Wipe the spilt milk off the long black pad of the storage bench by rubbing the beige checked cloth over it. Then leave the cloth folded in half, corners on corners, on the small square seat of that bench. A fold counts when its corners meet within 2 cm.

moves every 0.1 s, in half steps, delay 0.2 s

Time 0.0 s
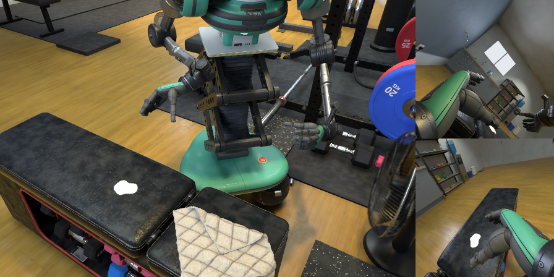C537 R459645474469566432409499541096t515488623i521606624m504606625r487607622l472604602e455607567 L571653466401483500495529596096t515512623i521394624m504394625r487393622l472396602e617622555

hold
R500498498
R500496492496498500500
R501492482490496502500
R503486468484492505500e502506494
R504478456478488507500e504508494
R506472446472484509500e502508490
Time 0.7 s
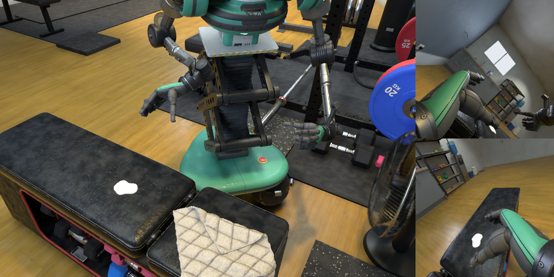C537 R459643471469563428408500539096t515488623i521606624m504606625r487607622l472604602e455608566 L571653466401483500495529596096t515512623i521394624m504394625r487393622l472396602e617622555

R509464436468480511500e499510486
R515454427464476511500e501512484
R525448423461470514500e501512482
R535440421459464518500e499514478
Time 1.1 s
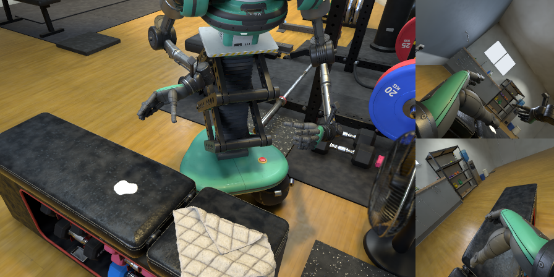C537 R461636458476544414404501527096t515488623i521606624m504606625r487607622l472604602e455610563 L571653466401483500495529596096t515512623i521394624m504394625r487393622l472396602e617622555

R547436420459460520500e499514476
R561434422459454520500e501516472
R573436425461448524500e501516470
R585444433465444527500e501516468
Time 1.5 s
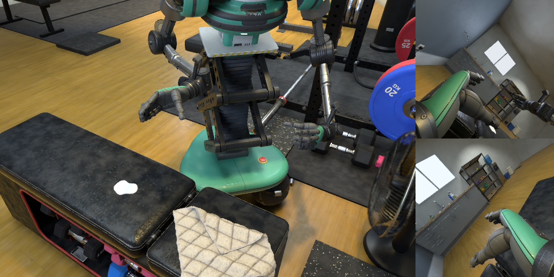C537 R472621438502512401400491497096t515488623i521606624m504606625r487607622l472604602e456614558 L571653466401483500495529596096t515512623i521394624m504394625r487393622l472396602e617622555

R598452440471442531500e501516466
R608468448479440533500e500516462
R612490455489438536500e502516462
R609512462498438540500e502516460
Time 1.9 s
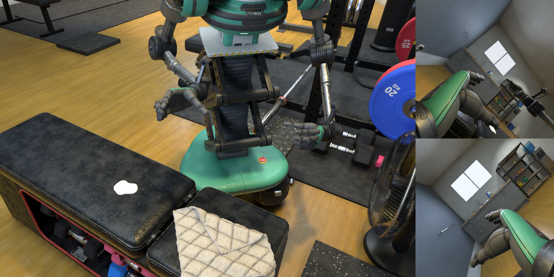C537 R493611425542496409414467462096t515488623i521606624m504606625r487607622l472604602e456618550 L571653466401483500495529596096t515512623i521394624m504394625r487393622l472396602e617622555

R601536468508442544500e504514458
R589558470518448545500e506514456
R573574471526456547500e508514456
R551588470534464547500e512514453
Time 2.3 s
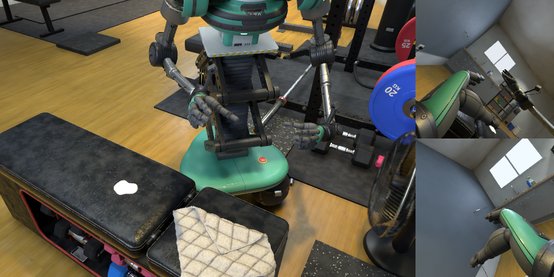C537 R514616419571513431445449434096t515488623i521606624m504606625r487607622l472604602e458621541 L571653466401483500495529596096t515512623i521394624m504394625r487393622l472396602e617622555

R529594469540474546500e516512453
R503598468546488546500e520512453
R483592467550498542500e524512453
R465582467550510540500e528510453
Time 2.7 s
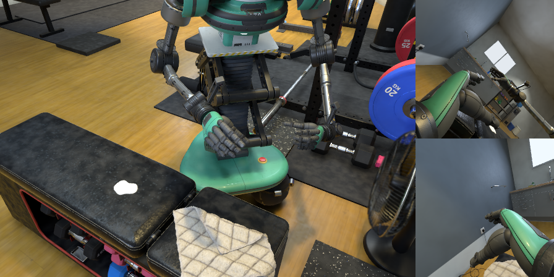C537 R523639413572556460481460410096t515488623i521606624m504606625r487607622l472604602e461623531 L571653466401483500495529596096t515512623i521394624m504394625r487393622l472396602e617622555

R451568468549520536500e530508453
R439554472547530534500e530506453
R433540477543538530500e532504453
R429524481539544526500e532502455
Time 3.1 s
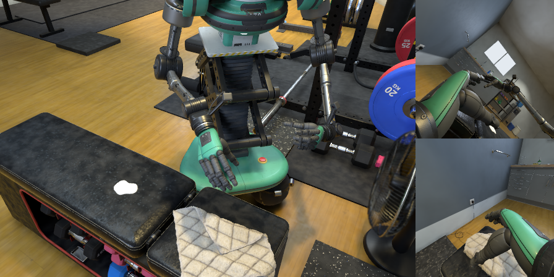C537 R513656407550584478476489404096t515488623i521606624m504606625r487607622l472604602e466625521 L571653466401483500495529596096t515512623i521394624m504394625r487393622l472396602e617622555

R431510487533548525500e532500455
R436498493529550523500e530498457
R440490498525552519500e528496461
R444482502521550517500
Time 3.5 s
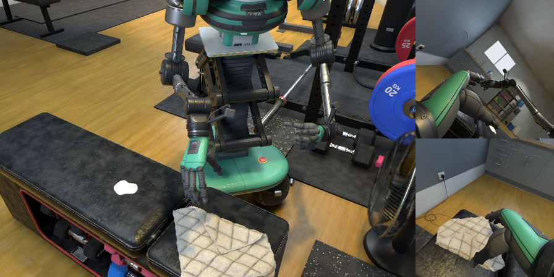C537 R497659404528595488445506417096t515488623i521606624m504606625r487607622l472604602e473625512 L571653466401483500495529596096t515512623i521394624m504394625r487393622l472396602e617622555

R450480508517546515500
R458478510513544514500
R466476511510540512500
R474478511508534510500
